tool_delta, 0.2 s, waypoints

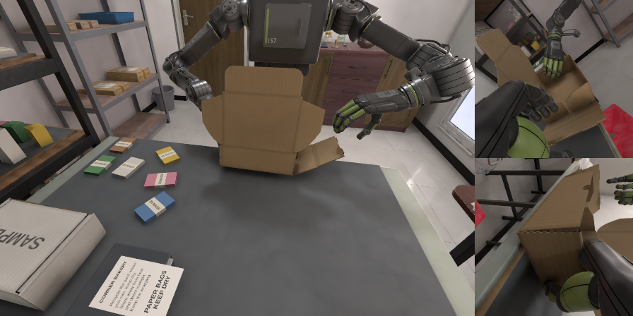R -49 395 559, -12 65 -75, 99 -1 -17, 4, tips 19 49 121, 21 67 125, 3 67 125, -13 68 121, -28 67 109. L 309 298 514, -30 95 5, 93 31 -20, 56, tips 15 -11 124, 21 -82 125, 4 -82 125, -12 -83 122, -27 -85 109. Base. Camera 437, 0 61 79, 100 1 0

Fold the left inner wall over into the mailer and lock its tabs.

R506499508502497500496t500522487i499486495m500493497r500498499l500499501 L496540509507500500499t500500500i499500500m500500500r500500500l500499500 B500500500
